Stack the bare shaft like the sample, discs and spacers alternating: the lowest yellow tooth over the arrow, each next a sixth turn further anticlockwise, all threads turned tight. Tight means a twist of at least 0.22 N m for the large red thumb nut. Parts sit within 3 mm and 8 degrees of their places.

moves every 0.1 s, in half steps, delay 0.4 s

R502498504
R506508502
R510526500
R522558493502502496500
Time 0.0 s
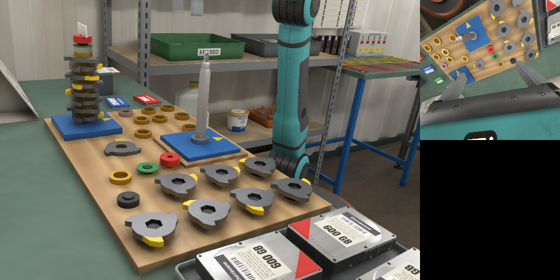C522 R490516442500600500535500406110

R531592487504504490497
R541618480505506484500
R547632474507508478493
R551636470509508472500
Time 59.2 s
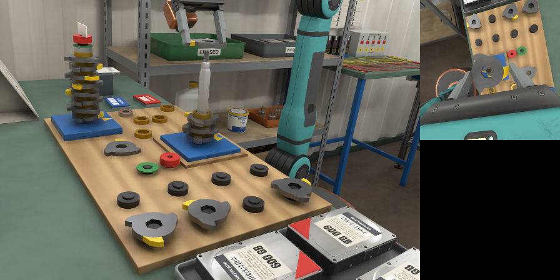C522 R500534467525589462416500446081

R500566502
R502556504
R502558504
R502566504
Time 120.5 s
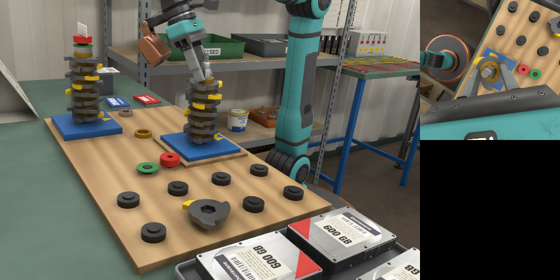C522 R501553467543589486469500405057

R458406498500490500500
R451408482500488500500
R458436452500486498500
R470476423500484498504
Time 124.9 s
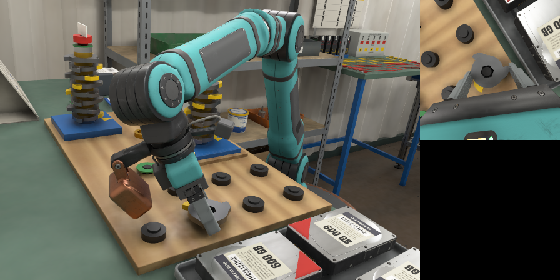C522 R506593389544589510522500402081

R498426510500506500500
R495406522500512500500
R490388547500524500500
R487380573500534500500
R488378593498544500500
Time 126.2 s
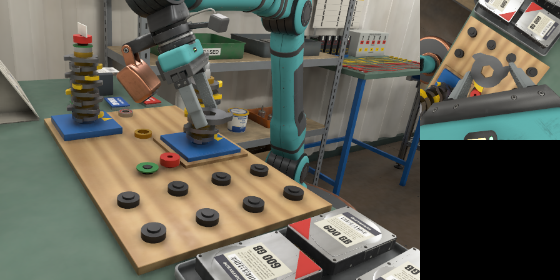C522 R503555414543590489476500403081

R492424635500558500500
R492434638500554498500
R492446638500548498500
R494472622500536500500
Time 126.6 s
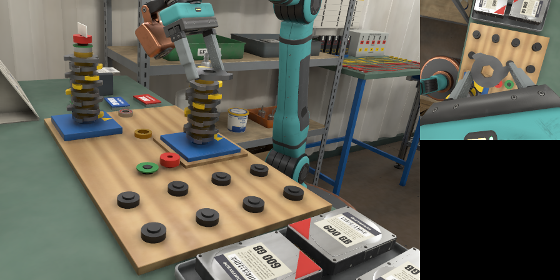C522 R502541434536590474443500418081

R494494598500526500500
R497510564
R498514538500508500500
R501510520
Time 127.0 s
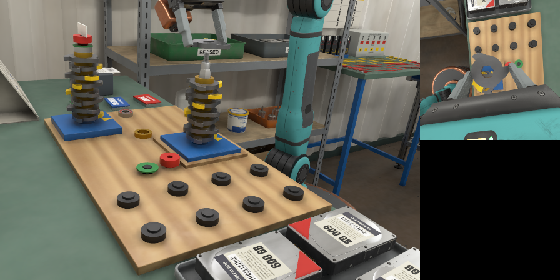C522 R500531456528589464421500439081

R500504510
hold
hold
R502498502
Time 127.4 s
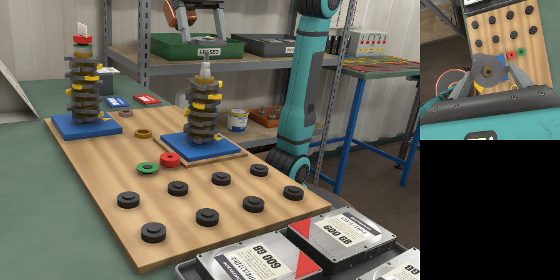C522 R500533466525589462416500446081

hold
hold
hold
R500514502500502500500
R500536500
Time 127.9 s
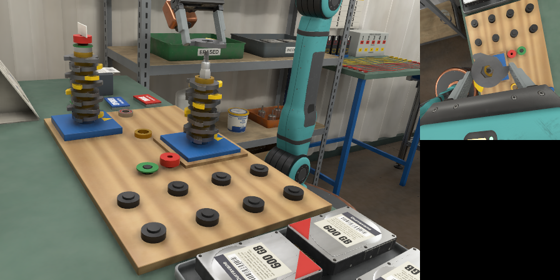C522 R500534467524589462416500446081

R500558500
R500570502
R502566504
R502554504
R502536504
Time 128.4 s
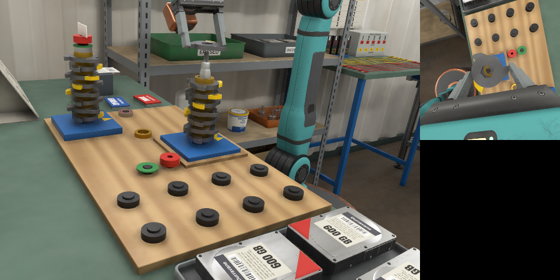C522 R499536467524589462415500447081

R502524502
R502514502
hold
hold
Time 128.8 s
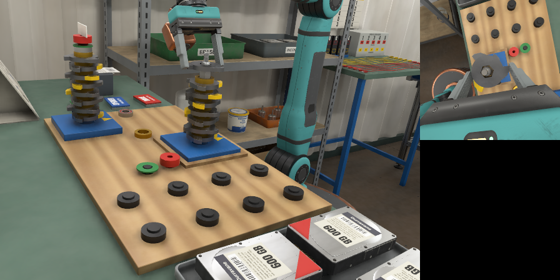C522 R499548467524589462415500447081

hold
R500494502500500500513
R500490502
R500476502
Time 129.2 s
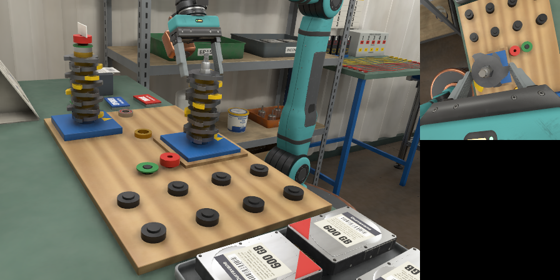C522 R500551467524589462415500447081

R500464504
R495458514
R485468531
R465498556500504500500
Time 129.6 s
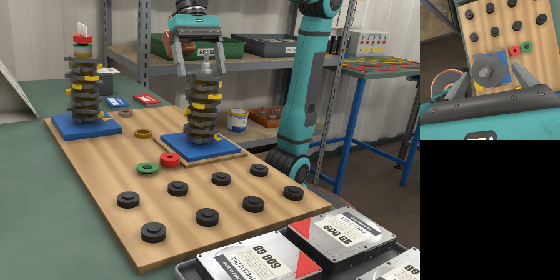C522 R499551467524589462415500447094

R441530577500508500489
R422562580500516500500
R407582568500524500486
R398598547500530500500
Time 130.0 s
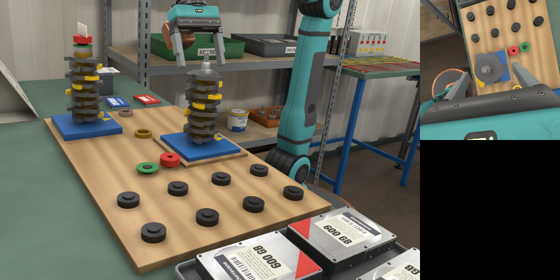C522 R498546468524589462415500447094

R397608529500534500490
R400614511500536502500
R410616498500534502500
R430606491502526502500
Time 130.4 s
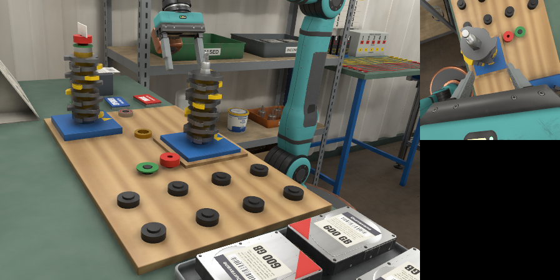C522 R487553480521589460412500453069

R452592490502518502500
R474566493
R490542496500506502500
R498522498
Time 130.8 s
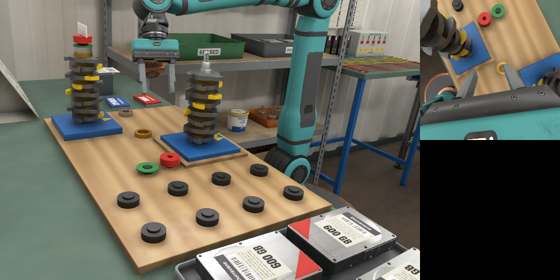C522 R471571483514589456404500471059

R500510500
R500504500
hold
hold
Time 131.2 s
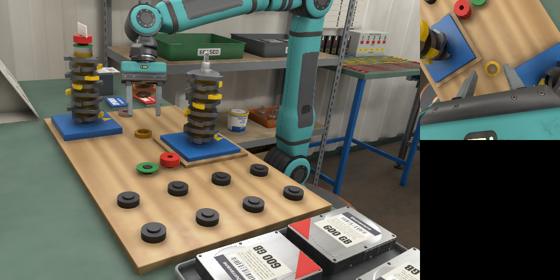C522 R465584482510589456402500478059

hold
hold
hold
R502514500
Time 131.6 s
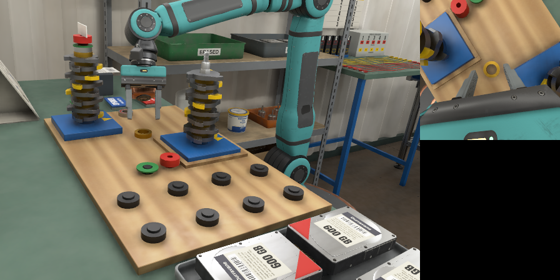C522 R464585482509589456402500479059

R500528498
R500542498
R500544498
R502536500
R502524502
R502514502
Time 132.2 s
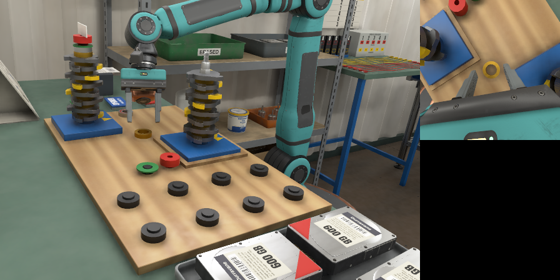C522 R464588481510589456402500479059

hold
hold
hold
R502498502500500500472
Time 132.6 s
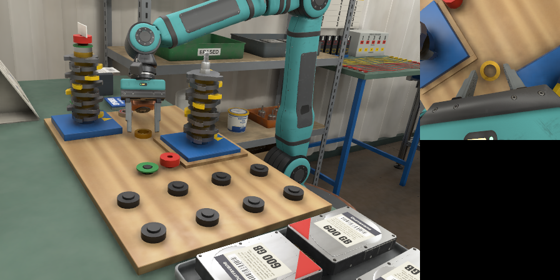C522 R464594481510589456402500479059

hold
hold
hold
R500488500
R500470500
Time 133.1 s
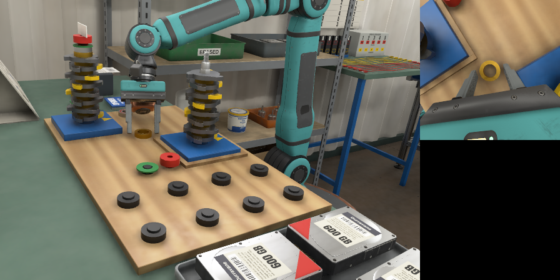C522 R464595481509589456402500479048

R502442498500498500500
R506418496500494500500
R514394493500486500500
R526376491500476500500
R540364490498468500500
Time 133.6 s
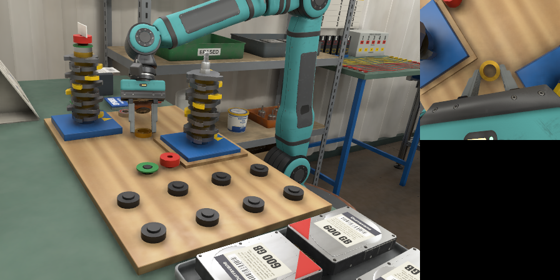C522 R464594481510589456402500479043

R554360490498460500500
R560362491498456498500
R564364491500452498500
R567366487500450498500
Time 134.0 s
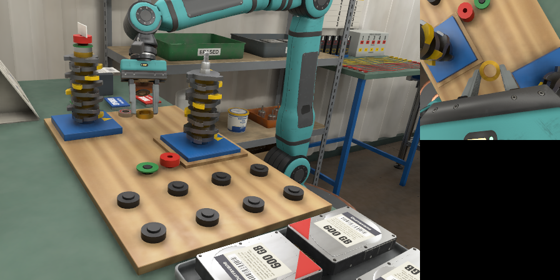C522 R466579480512589457404500473043

R571368481500450498500
R579380474500454498500
R590400464500458498500
R594430462500464498500
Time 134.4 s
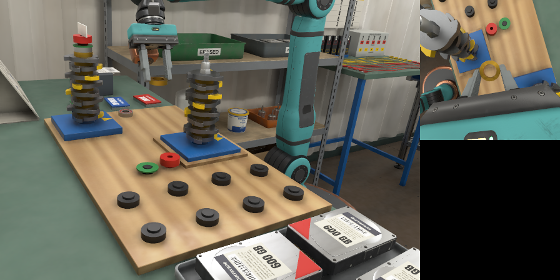C522 R474557478521589461412500452043

R588462462498472498500
R571486473498482498500
R549500482498490500500
R530502491500494500500
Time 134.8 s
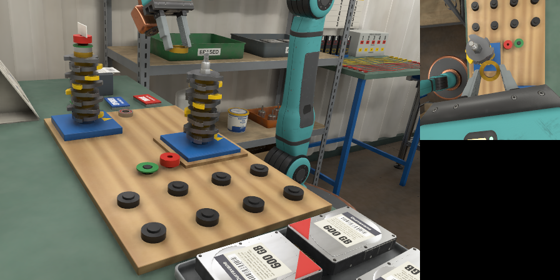C522 R486537474531589468428500431043

R518500495
hold
hold
hold
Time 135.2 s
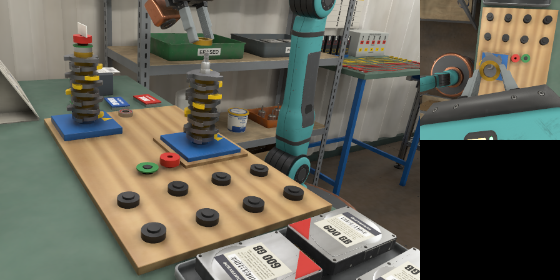C522 R499533469535589472438500422043

R502498502
hold
hold
R500520502
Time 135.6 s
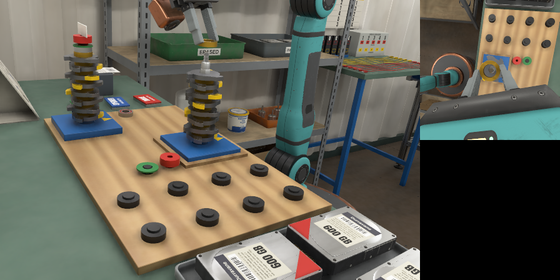C522 R501533468536589473439500421043

R500544500
R500566500
R500572502
R500560502
R502542504
R502522502
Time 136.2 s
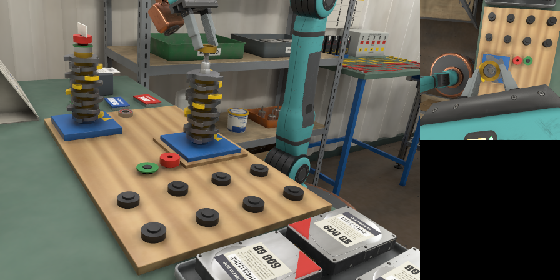C522 R501537468536589473439500421043

hold
R500502502
hold
hold
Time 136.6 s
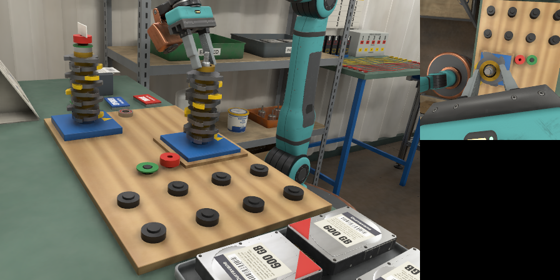C522 R500547468536589473439500421043

hold
R502496502500500500515
R502490502
R502476502
